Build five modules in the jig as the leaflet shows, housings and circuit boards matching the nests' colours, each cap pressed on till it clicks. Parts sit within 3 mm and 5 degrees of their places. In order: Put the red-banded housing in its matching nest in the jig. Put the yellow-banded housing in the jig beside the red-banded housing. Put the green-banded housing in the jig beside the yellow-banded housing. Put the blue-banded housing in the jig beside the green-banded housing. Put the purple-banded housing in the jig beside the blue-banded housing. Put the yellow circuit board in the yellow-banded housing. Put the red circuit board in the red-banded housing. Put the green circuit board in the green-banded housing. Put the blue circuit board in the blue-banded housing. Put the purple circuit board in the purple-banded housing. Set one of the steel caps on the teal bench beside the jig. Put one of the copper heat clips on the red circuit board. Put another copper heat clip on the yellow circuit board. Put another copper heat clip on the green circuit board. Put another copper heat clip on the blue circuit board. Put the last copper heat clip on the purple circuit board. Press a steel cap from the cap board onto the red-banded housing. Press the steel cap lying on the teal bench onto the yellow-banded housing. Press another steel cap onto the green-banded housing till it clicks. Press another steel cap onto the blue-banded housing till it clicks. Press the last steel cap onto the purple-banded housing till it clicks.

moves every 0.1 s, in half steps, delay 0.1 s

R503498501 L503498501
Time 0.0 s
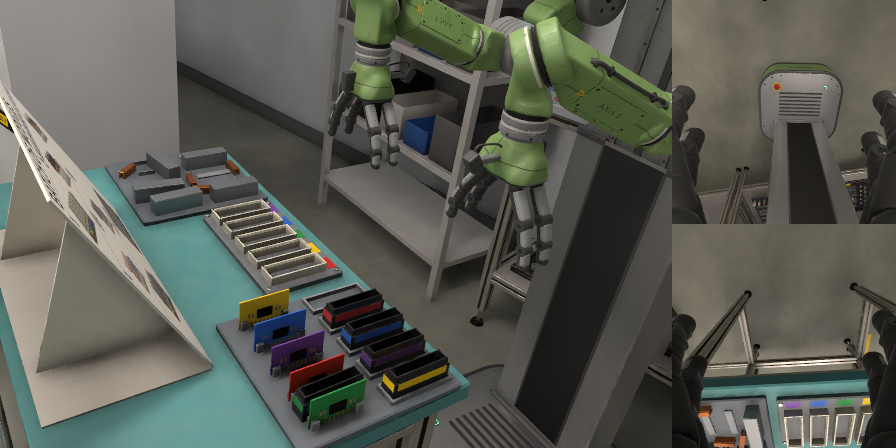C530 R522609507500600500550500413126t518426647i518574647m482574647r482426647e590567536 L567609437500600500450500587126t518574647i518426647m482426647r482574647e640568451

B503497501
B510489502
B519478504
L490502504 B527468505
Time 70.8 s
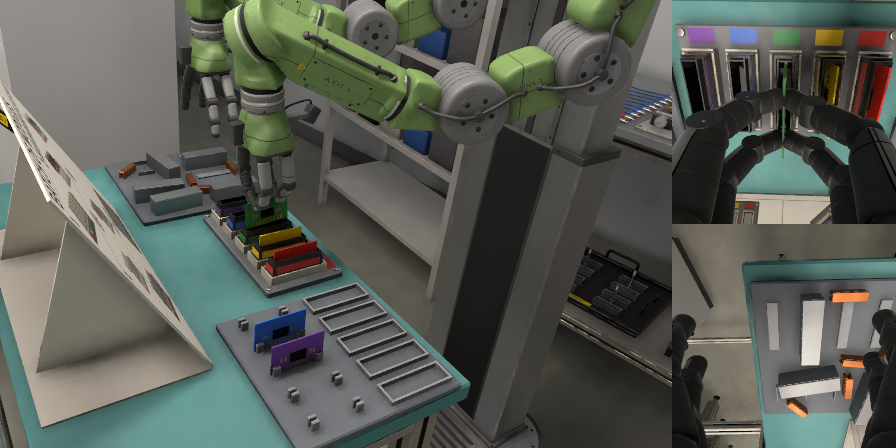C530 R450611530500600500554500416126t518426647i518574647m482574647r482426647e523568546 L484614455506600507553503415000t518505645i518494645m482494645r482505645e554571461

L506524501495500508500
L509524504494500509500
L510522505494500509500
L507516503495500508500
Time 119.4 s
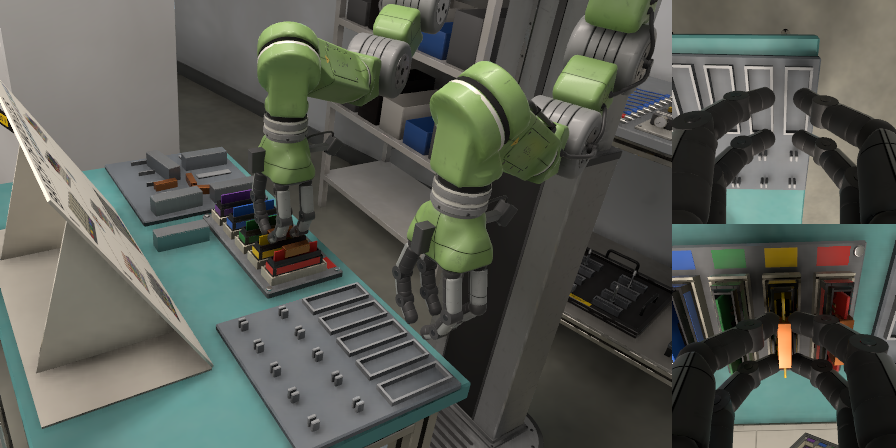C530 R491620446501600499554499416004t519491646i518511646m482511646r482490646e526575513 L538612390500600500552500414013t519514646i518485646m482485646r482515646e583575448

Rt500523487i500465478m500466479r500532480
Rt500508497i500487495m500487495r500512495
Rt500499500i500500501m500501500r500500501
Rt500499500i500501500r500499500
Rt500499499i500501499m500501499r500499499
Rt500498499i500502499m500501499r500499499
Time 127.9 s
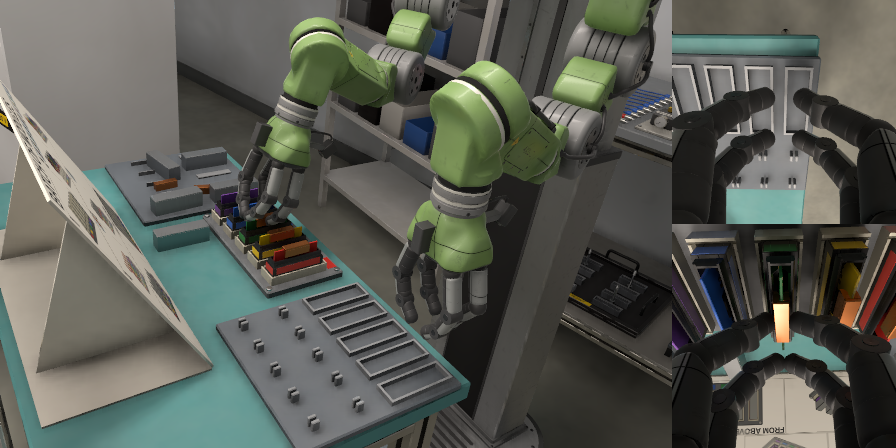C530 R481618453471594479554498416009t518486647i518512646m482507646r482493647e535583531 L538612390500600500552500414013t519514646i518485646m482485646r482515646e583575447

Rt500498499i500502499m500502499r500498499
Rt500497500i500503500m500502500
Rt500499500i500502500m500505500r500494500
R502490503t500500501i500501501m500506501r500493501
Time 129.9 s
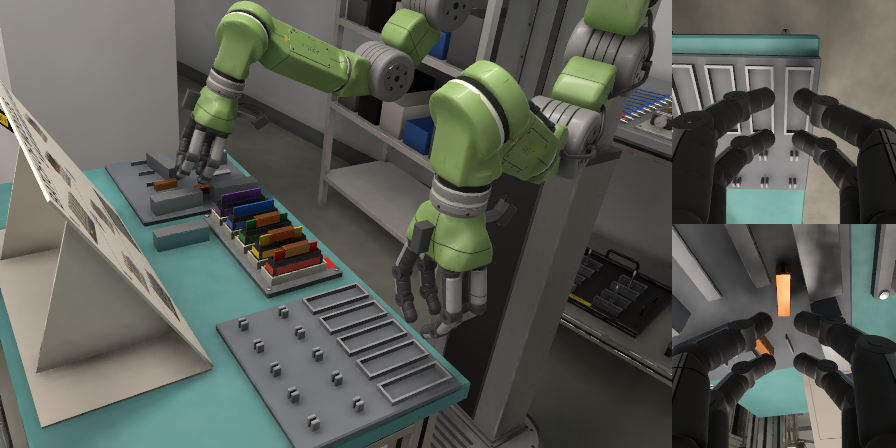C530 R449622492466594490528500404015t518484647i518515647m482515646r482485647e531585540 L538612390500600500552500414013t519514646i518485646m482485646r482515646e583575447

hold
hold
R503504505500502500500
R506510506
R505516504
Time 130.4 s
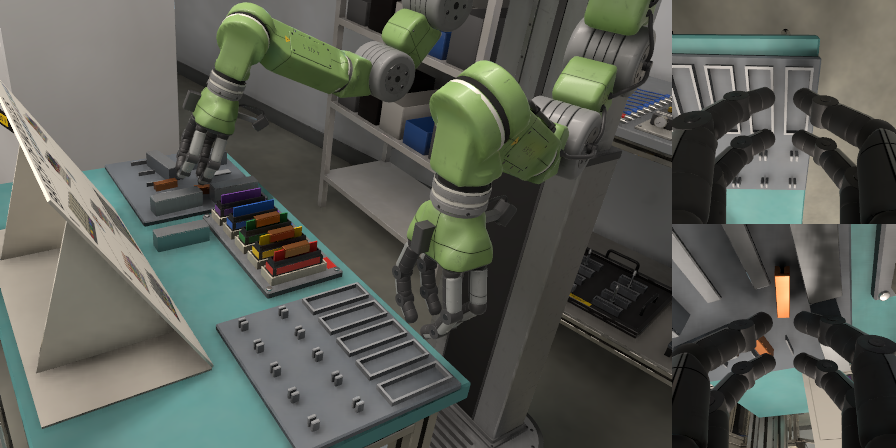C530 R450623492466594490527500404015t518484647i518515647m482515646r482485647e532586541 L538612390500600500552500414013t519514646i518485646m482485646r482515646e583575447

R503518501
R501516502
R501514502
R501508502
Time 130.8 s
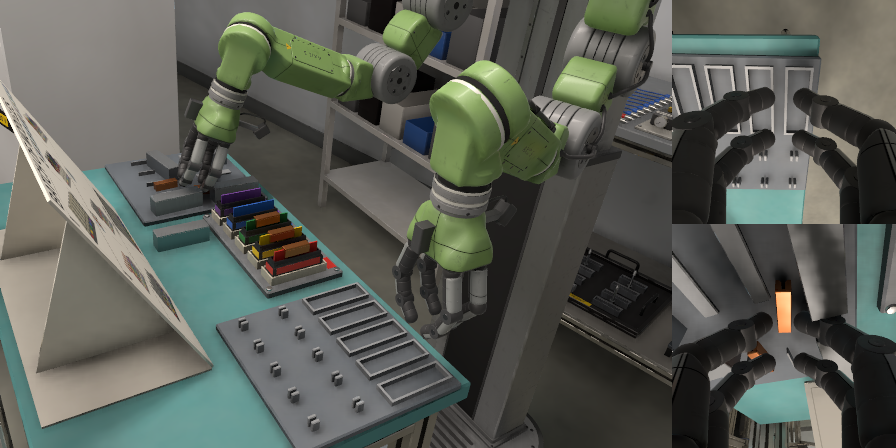C530 R450627492466594490527500404015t518484647i518515647m482515646r482485647e532587541 L538612390500600500552500414013t519514646i518485646m482485646r482515646e583575447

hold
hold
Rt500503500i500497500m500498500r500503500
Rt500506500i500495500m500495500r500505500
Ri500495500r500505500
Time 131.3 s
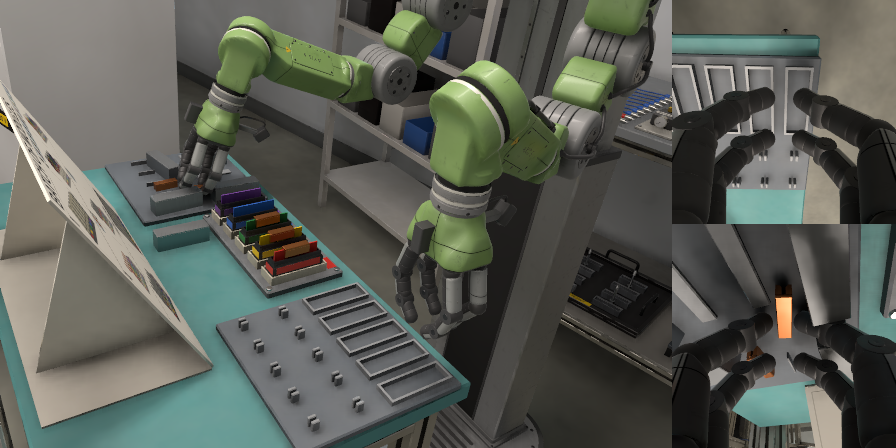C530 R450627492466594490527500404012t518486647i518514647m482514647r482486647e532587541 L538612390500600500552500414013t519514646i518485646m482485646r482515646e583575447

Rt500506500i500495500m500495500r500505500
Rt500500499i500500499m500495500r500505500
Rt500500499i500500499m500495500r500505500
Rm500495500r500505500
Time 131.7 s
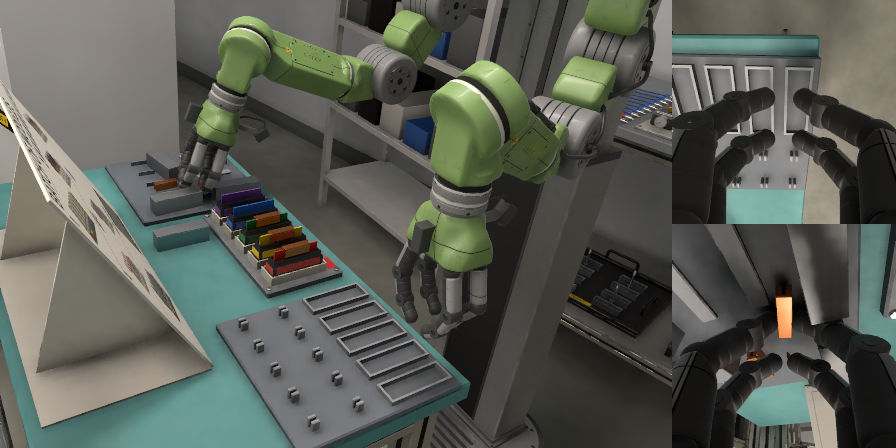C530 R450627492466594490527500404009t518489647i518514647m482508647r482492647e532587541 L538612390500600500552500414013t519514646i518485646m482485646r482515646e583575447

Rt500515494i500480492m500484492r500516491
Rt500526486i500465480m500469479r500531478
Rt500533479i500455468m500460467r500540466
R501496502r500539468
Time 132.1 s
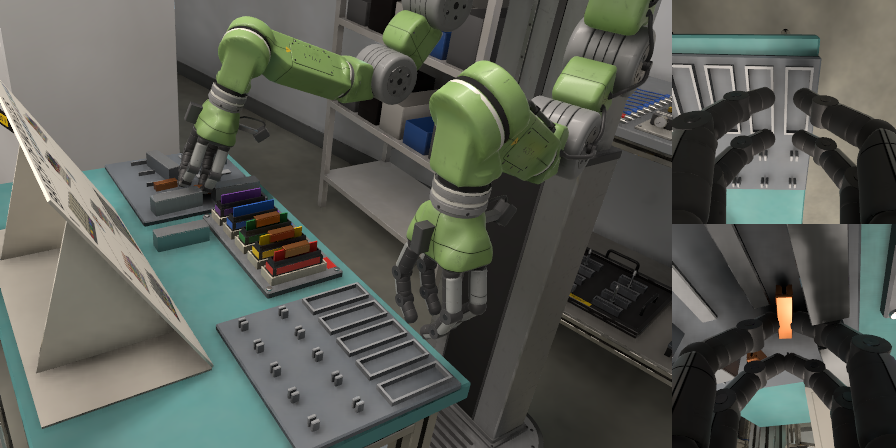C530 R450627492466594490527500404005t518491646i518512646m482505646r482495645e532587541 L538612390500600500552500414013t519514646i518485646m482485646r482515646e583575447

R501480502t500531480m500462469
R501460502r500538469
R503438501
R507428496
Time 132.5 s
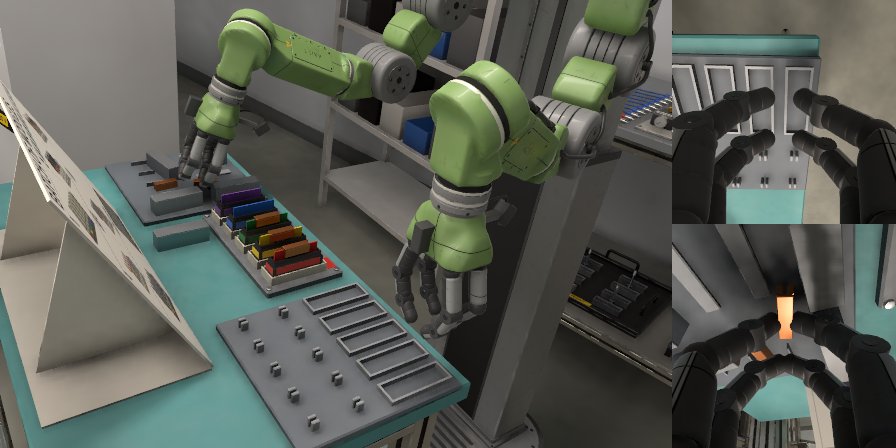C530 R450621492466594490527500404004t518492646i518512646m482505645r482496645e531585541 L538612390500600500552500414013t519514646i518485646m482485646r482515646e583575447

R519446481500494500500
R533472462500488500500
R552488441502484499500
R567496422501478497500
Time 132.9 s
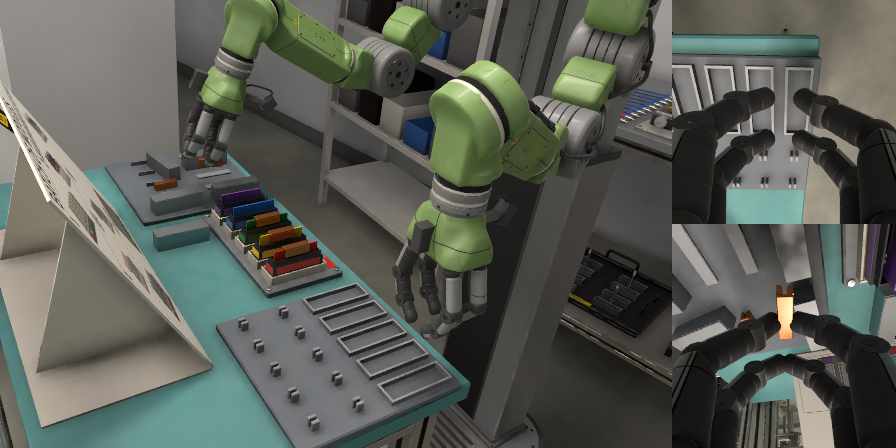C530 R455612486466593488533500406004t518492646i518512646m482505645r482496645e531583538 L538612391500600500552500414013t519514646i518485646m482485646r482515646e583575447

R572498416499476498500e510494482
R572500419499476498500e508492479
R560500434499480498500e503494479
R543500452499486498500e501498483
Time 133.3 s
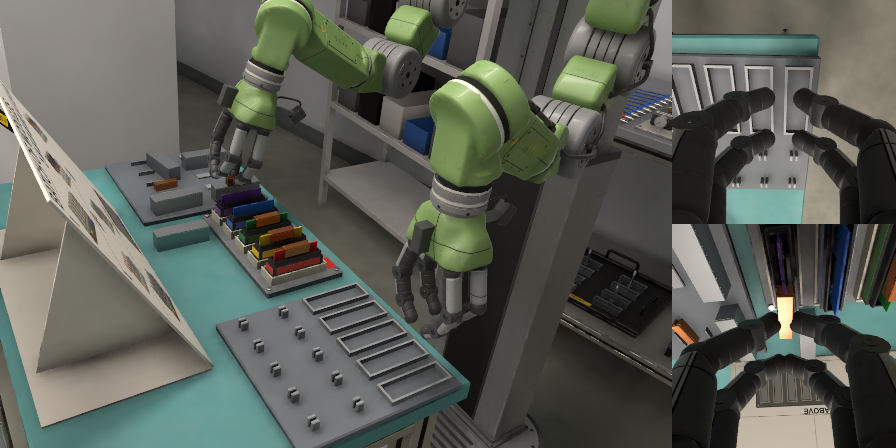C530 R470612468470594484549501413004t518492646i518512646m482505645r482496645e533582534 L538612390500600500552500414013t519514646i518485646m482485646r482515646e583575448

R523504476499492498500e501500490
R507506493e501502497
R503504501e500502500
Re500500500
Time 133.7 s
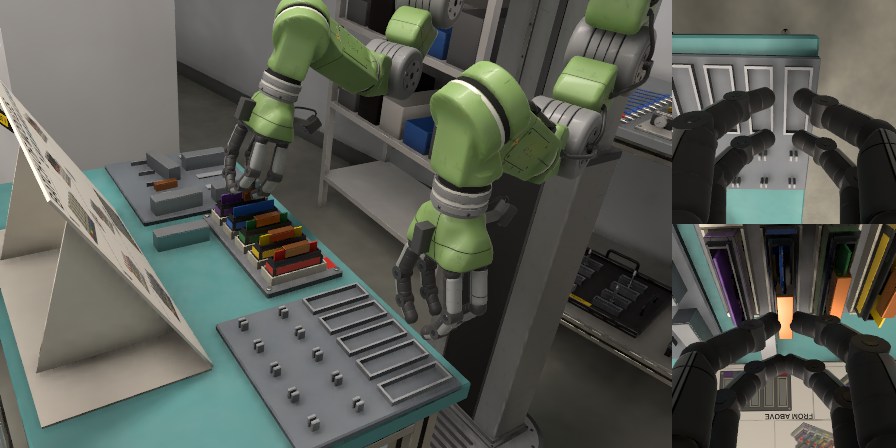C530 R475613462471594482553500415004t518492646i518512646m482505645r482496645e534582533 L538612390500600500552500414013t519514646i518485646m482485646r482515646e583575448

hold
hold
R498500504499498498500
R496504505
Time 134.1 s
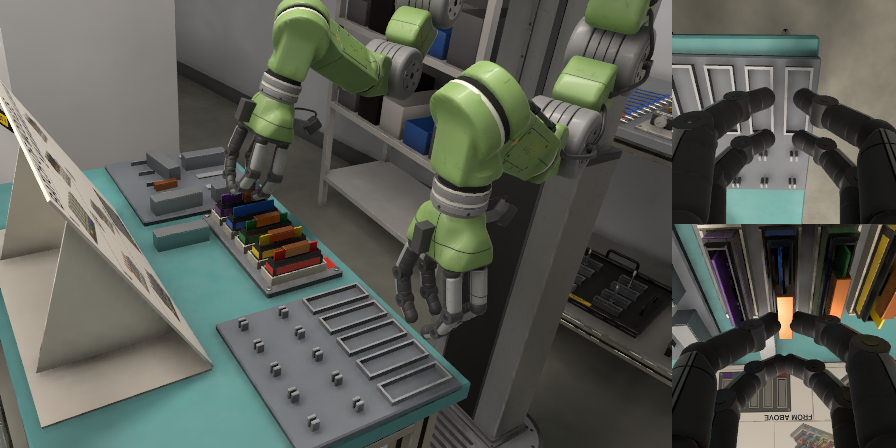C530 R474613463472594482554499416004t518492646i518512646m482505645r482496645e534582533 L538612390500600500552500414013t519514646i518485646m482485646r482515646e583575448

R499508506501498497500
R500510504
R501514502
R501516502
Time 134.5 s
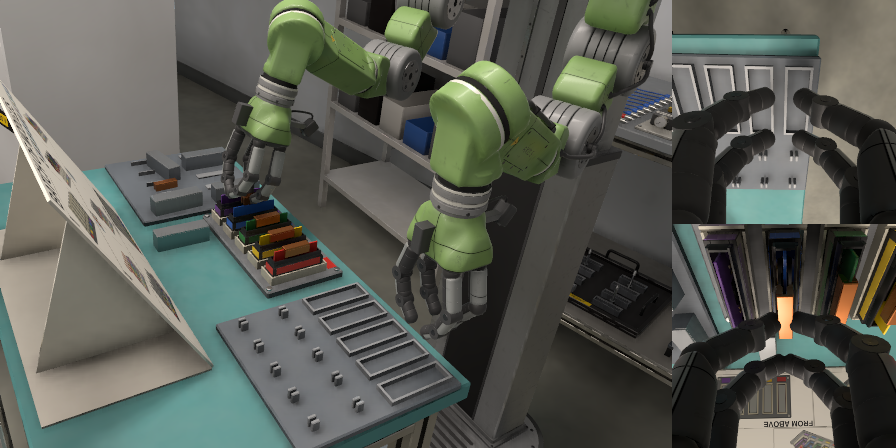C530 R474616463473595482554499416004t518492646i518512646m482505645r482496645e533582533 L538612390500600500552500414013t519514646i518485646m482485646r482515646e583575448

R501514502
R502512503
hold
R501500502
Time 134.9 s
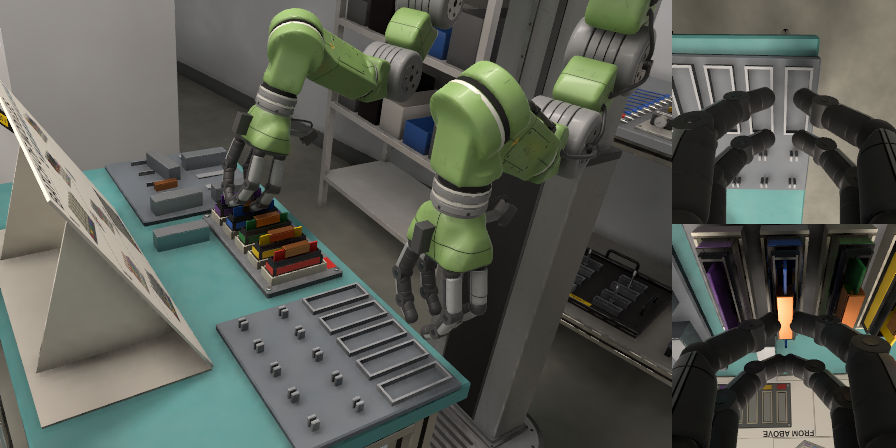C530 R474618463473595482554499416004t518492646i518512646m482505645r482496645e534583534 L538612390500600500552500414013t519514646i518485646m482485646r482515646e583575448

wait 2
Rt500524486i500465478m500469479r500531479
Rt500509496i500487494m500488494r500512494
Rt500499500i500500501m500501500r500499500
Rt500499500i500501500
Rt500498500i500501500m500501500r500499500
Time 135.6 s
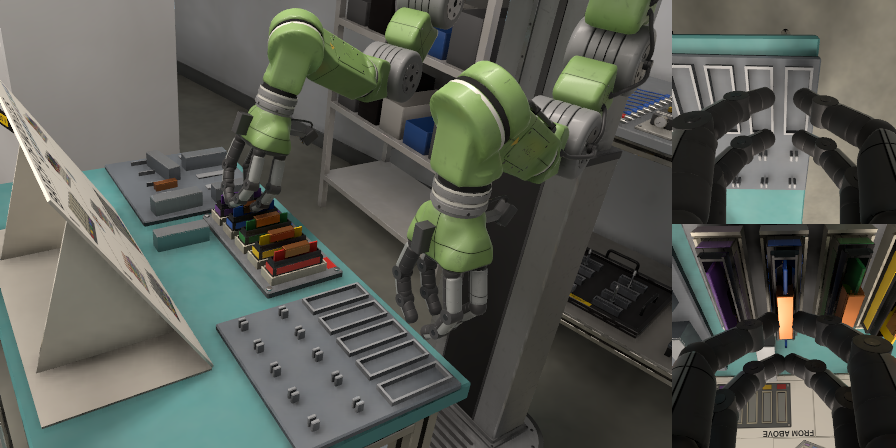C530 R474618463473595482554499416008t518489646i518514647m482507646r482493646e534583534 L538612390500600500552500414013t519514646i518485646m482485646r482515646e583575447

Rt500498499i500501499m500501499r500499499
Rt500496500i500504500m500506500r500494500
Rt500495500m500507500r500493500
Rt500497501i500502500m500506501r500493501
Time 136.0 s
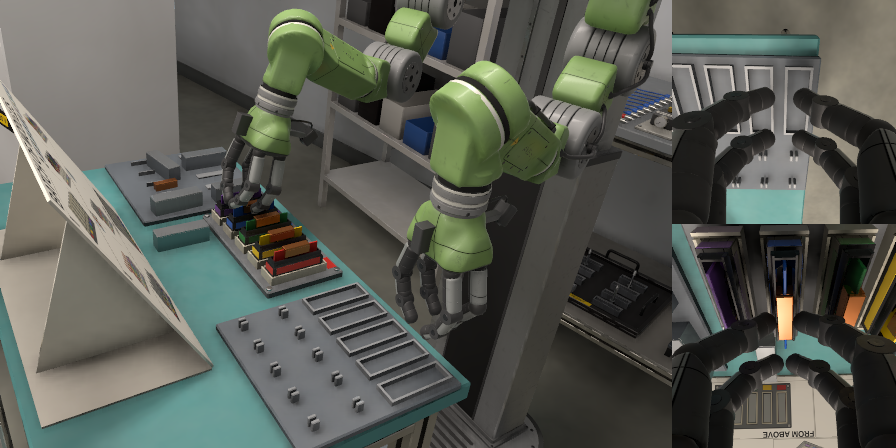C530 R474618463473595482554499416015t518485646i518517647m482512646r482489646e534583534 L538612390500600500552500414013t519514646i518485646m482485646r482515646e583575447

Ri500499500m500504501
hold
R501492502
R501484502
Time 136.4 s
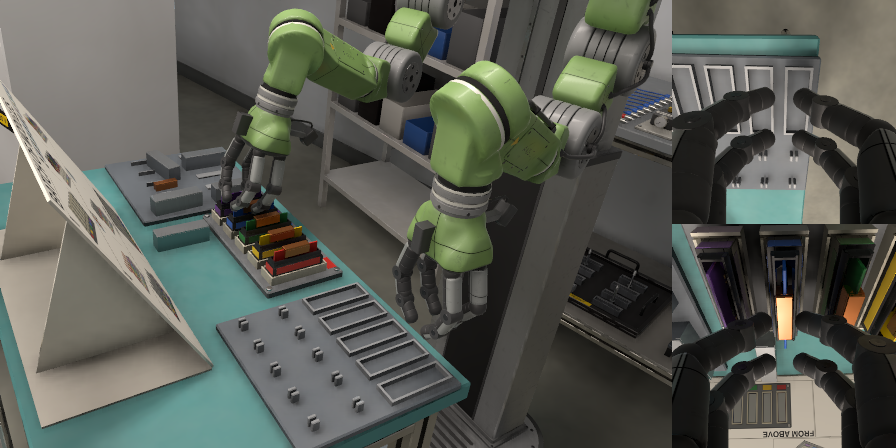C530 R474617463473595482554499416016t518484647i518516647m482515647r482485646e534583534 L538612390500600500552500414013t519514646i518485646m482485646r482515646e583575448

R501480502
R501482502
R501488502
hold
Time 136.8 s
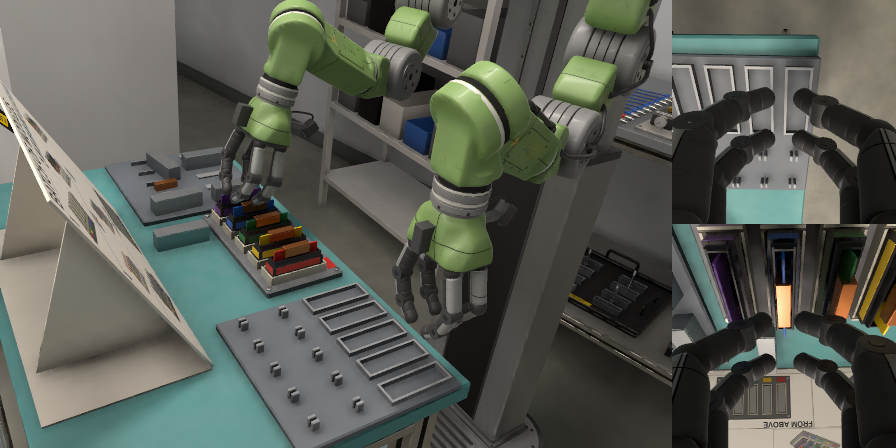C530 R474614463473595482554499416016t518484647i518516647m482515647r482485646e533582533 L538612390500600500552500414013t519514646i518485646m482485646r482515646e583575448

hold
hold
R490494511500488500500t500495500i500505500m500506500r500494501
R478490521500472500500t500489500i500511500m500511500r500488501
R463492535500450500500t500485500i500515500m500516500r500484500
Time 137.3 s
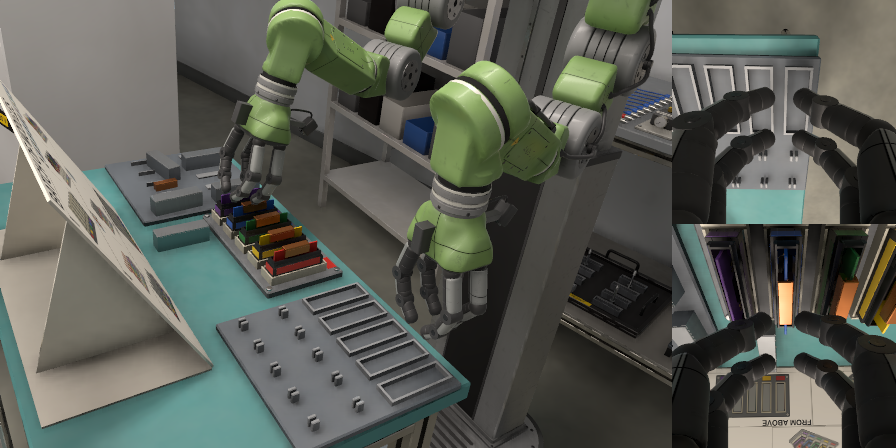C530 R473613464475595480560499420021t518481647i518518647m482518647r482482647e532582534 L538612390500600500552500414013t519514646i518485646m482485646r482515646e583575448

R447498548500428500500m500512500
R436500555498418501500
R433498555499414503500
R433498555501412502500
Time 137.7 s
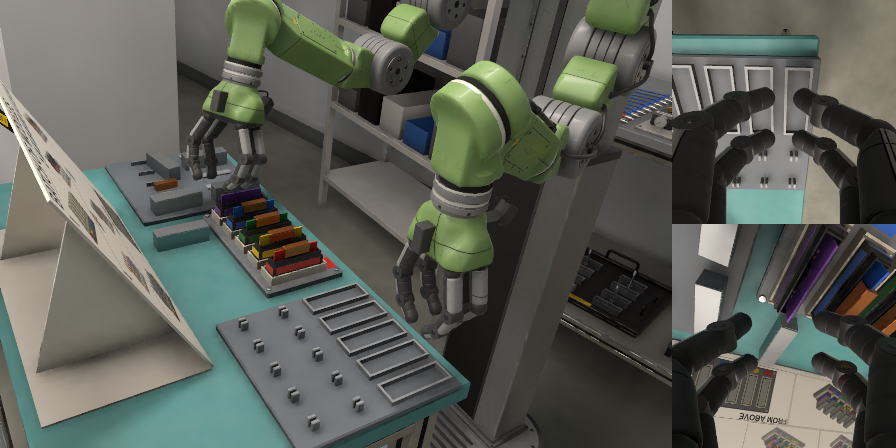C530 R461613474489594469593499463047t518468647i518531647m482531647r482469646e525579536 L538612390500600500552500414013t519514646i518485646m482485646r482515646e583575447

R433498555501412502500
R433498555499412503500
R436502552499414503500
R448518545501428502500
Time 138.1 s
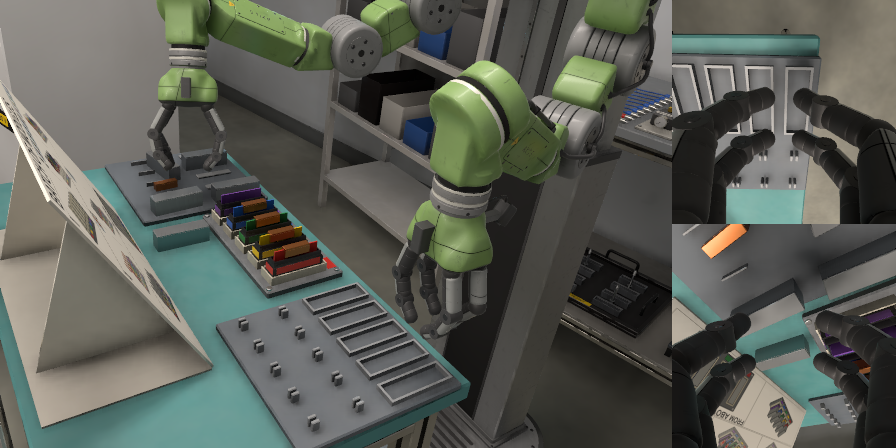C530 R444614487512594469593500536047t518468647i518532647m482532647r482468646e507569535 L538612390500600500552500414013t519514646i518485646m482485646r482515646e583575448

R460534535501446502500
R480540520501468502500
R494534509499486503500
R503518501
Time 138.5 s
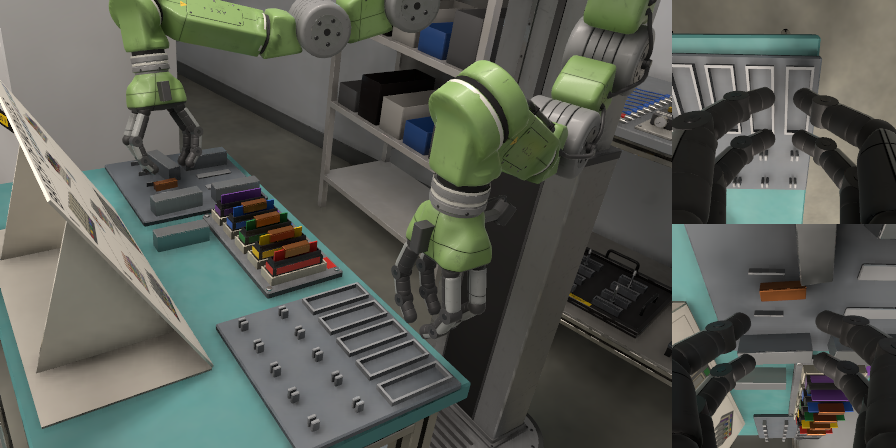C530 R439621492520594474580499560047t518468647i518532647m482532647r482468646e499566534 L538612391500600500552500414013t519514646i518485646m482485646r482515646e583575448

R504504500
R503500501
hold
R501502502
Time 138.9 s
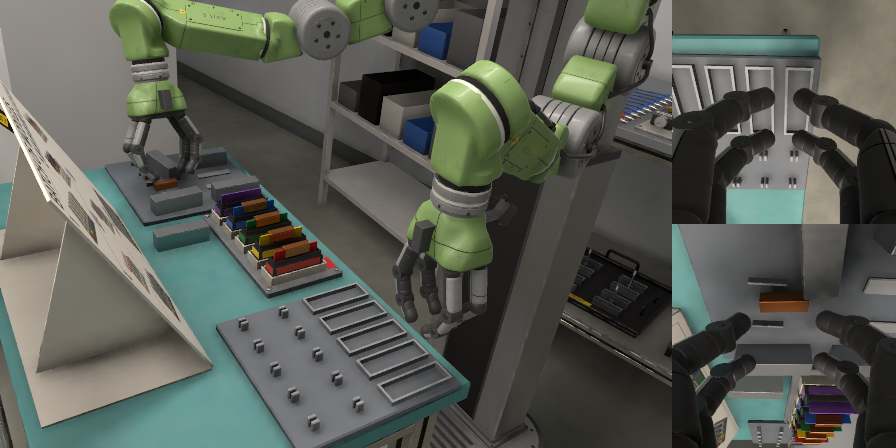C530 R439622492520594474580500560047t518468647i518532647m482532647r482468646e499566534 L538612391500600500552500414013t519514646i518485646m482485646r482515646e583575448

R503514501
R503524501501500502500
R503524501
R503516501
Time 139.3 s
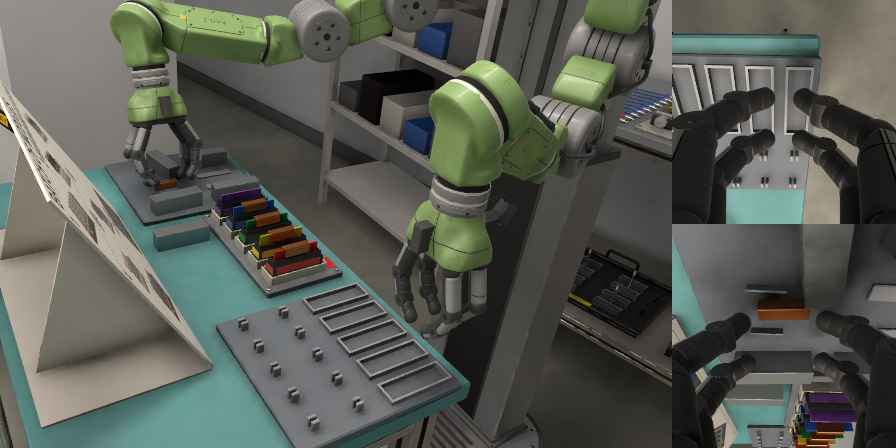C530 R439626492519595474580500560047t518468647i518532647m482532647r482468646e500568534 L538612391500600500552500414013t519514646i518485646m482485646r482515646e583575448

hold
hold
Rt500504500i500497500m500497500r500503500
Rt500506500i500495500m500492500r500508500
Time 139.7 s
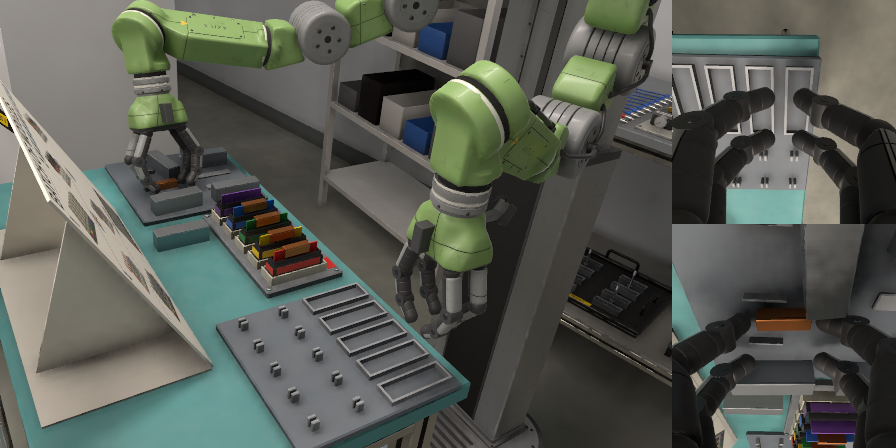C530 R439628492519595474580500560047t518469647i518532647m482531647r482468646e500568534 L538612391500600500552500414013t519514646i518485646m482485646r482515646e583575448

Rt500506500m500494500r500510500
Rt500506500i500495500m500495500r500505500
Rt500505500i500495500m500495500r500504500
Rt500502500i500498500m500499500r500501500
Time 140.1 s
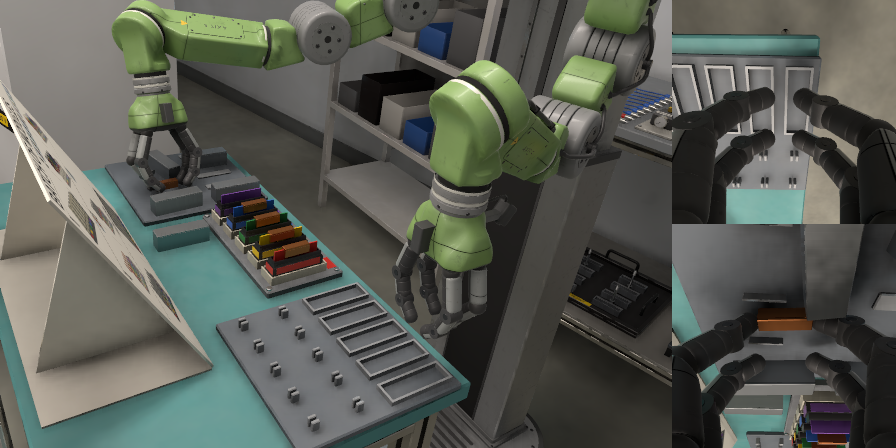C530 R439628492519595474580500560037t518475647i518528647m482524647r482476646e500568534 L538612390500600500552500414013t519514646i518485646m482485646r482515646e583575448

Rt500513495i500480494m500482494r500518494
Rt500525489i500464484m500468484r500533484
R501496502t500527487i500460481m500467482r500534482
R504480500t500522491i500466486m500486493r500514493
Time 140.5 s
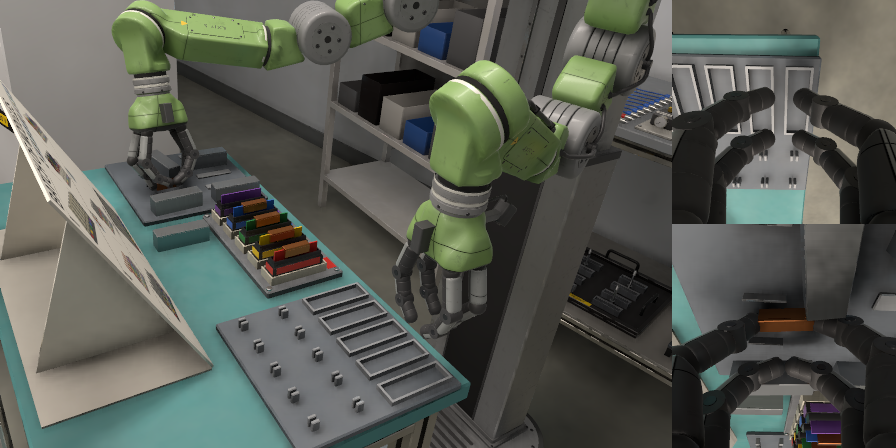C530 R439628492519595474580500560033t518478646i518527646m482506639r482495639e500568534 L538612390500600500552500414013t519514646i518485646m482485646r482515646e583575448

R511460495500502500500t500515495i500476492m500497500r500503500
R531438485t500507498i500486497m500506504r500494504
R554426473500502500500t500505499i500489498m500509504r500491504
R579446460500504500500t500506498i500489497
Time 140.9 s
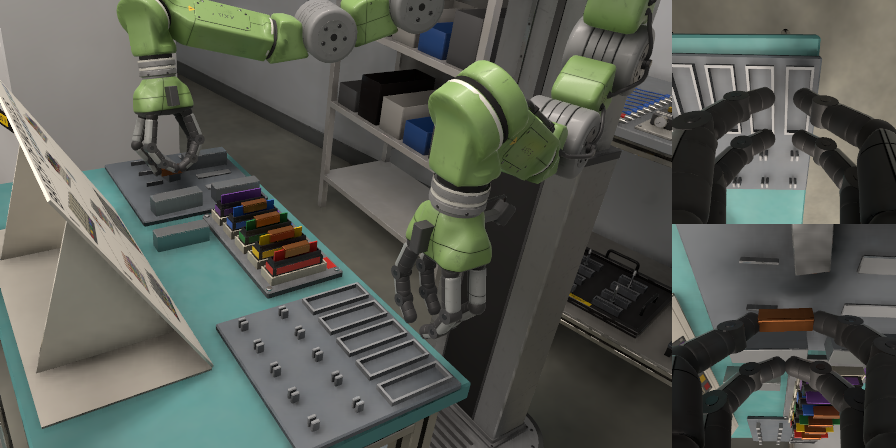C530 R445616488518595474581501559035t518476647i518527647m482511643r482491643e505567534 L538612391500600500552500414013t519514646i518485646m482485646r482515646e583575448

R597472448501506497500m500504501r500496501e561508495 Le499502498
R603490442501506497500t500508497i500487496m500500499r500500499
R598498445501506497500t500512496i500483495m500494497r500506497
R581500456499504498500t500517494i500476492m500487495r500512495
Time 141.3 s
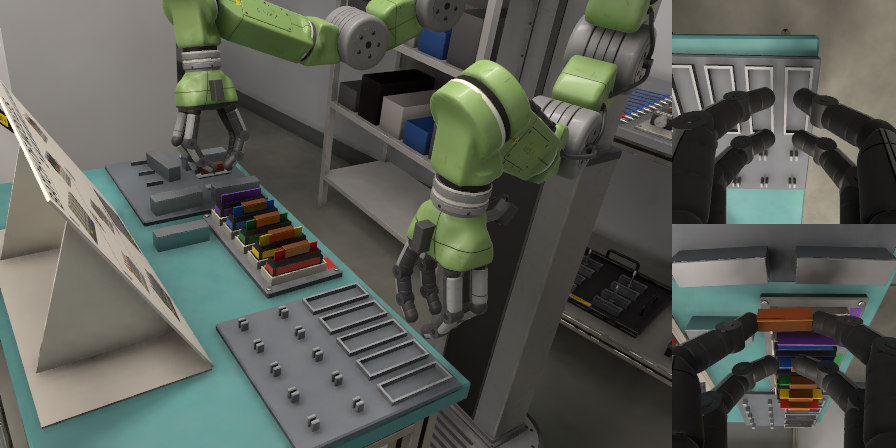C530 R469612475517595473584501555035t518476646i518527646m482511642r482490642e519570534 L538612390500600500552500414013t519514646i518485646m482485646r482515646e583575447

R561500469499504498500t500520492i500472489m500485493r500515493
R533504484t500517494i500475491m500493497r500507497
R513508494t500514496i500480494m500499500r500501500
R504506500t500510497i500485496m500504502r500496502
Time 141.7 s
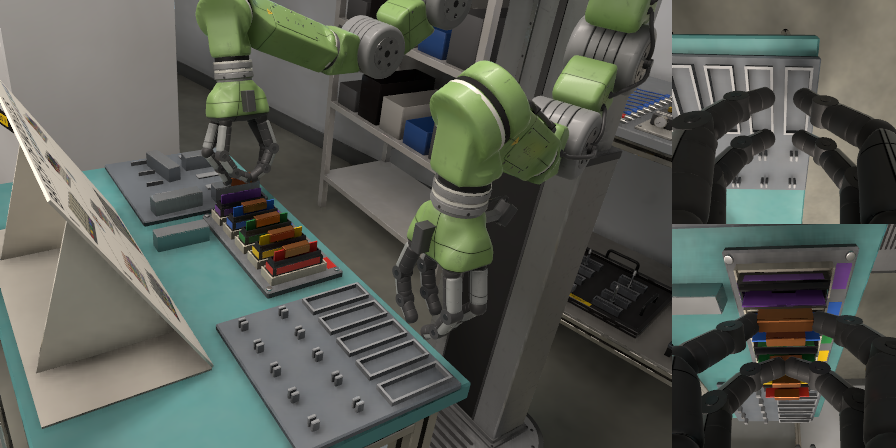C530 R475613471517595473585500553034t518476646i518526646m482507641r482494641e524573534 L538612390500600500552500414013t519514646i518485646m482485646r482515646e583575447

Rt500506499i500491498m500509504r500491504
hold
Rt500506498i500492498m500506502r500494502
R502500503
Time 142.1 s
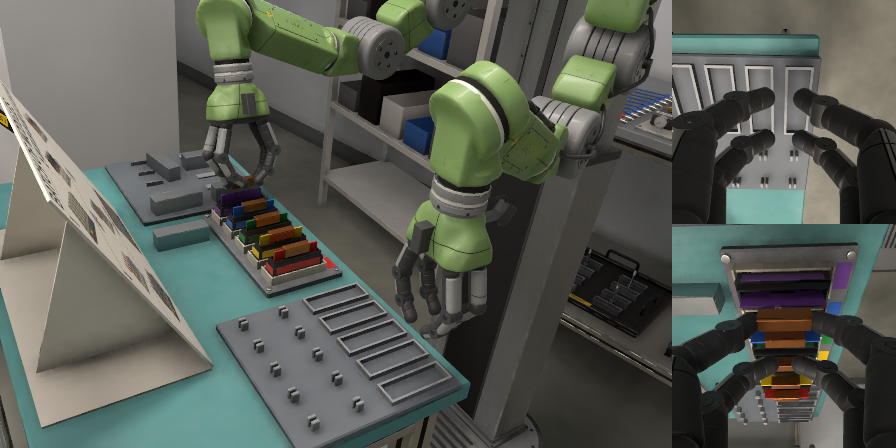C530 R475613471517595473585500553035t518475647i518527646m482515644r482486644e524573534 L538612390500600500552500414013t519514646i518485646m482485646r482515646e583575448

R501506502t500507498r500499500
R500512500t500508498i500489497m500498499r500502499
R500512500t500510497i500486496m500496498r500505498
R501510502m500495498
